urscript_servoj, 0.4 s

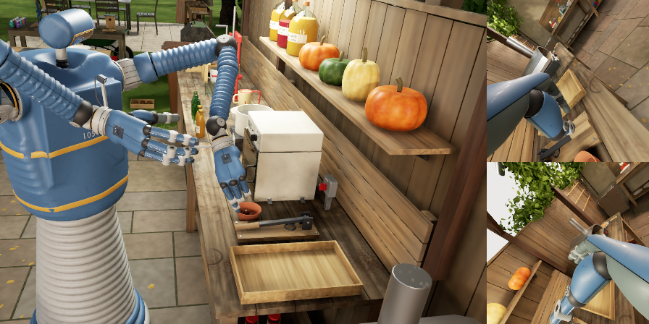R joints 143 29 39 141 8 61 43, 627 -15 519, 49 86 -15, 86 -51 -10, 154, tips 26 -17 196, 37 167 199, 7 168 200, -22 168 194. L joints 119 46 38 120 36 33 -125, 667 259 146, 27 22 -94, -70 71 -3, 14, tips 24 -47 198, 28 -105 200, 11 -70 117, -18 -64 104. Torso joints 387. Camera 1444 -928 1018, -48 76 -44, 82 57 7
servoj([2.4950, 0.5074, 0.6853, 2.4632, 0.1315, 1.0719, 0.7508]) # right
rq_move(0) # right
set_thumb([0.026, -0.017, 0.196]) # right
set_index([0.037, 0.167, 0.199]) # right
set_middle([0.007, 0.168, 0.200]) # right
set_ring([-0.022, 0.168, 0.194]) # right
servoj([2.0757, 0.8092, 0.6567, 2.0867, 0.6326, 0.5718, -2.1861]) # left
rq_move(231) # left
set_thumb([0.024, -0.047, 0.198]) # left
set_index([0.028, -0.105, 0.200]) # left
set_middle([0.011, -0.070, 0.117]) # left
set_ring([-0.018, -0.064, 0.104]) # left
set_torso([0.387])

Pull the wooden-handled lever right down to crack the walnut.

servoj([2.4924, 0.5038, 0.6859, 2.4591, 0.1335, 1.0713, 0.7509]) # right
servoj([2.2123, 0.7669, 0.6486, 2.1816, 0.7709, 0.6284, -2.1944]) # left
rq_move(217) # left
set_thumb([0.026, -0.040, 0.198]) # left
set_index([0.027, -0.109, 0.200]) # left
set_middle([0.011, -0.070, 0.119]) # left
set_ring([-0.018, -0.064, 0.106]) # left
set_torso([0.388])
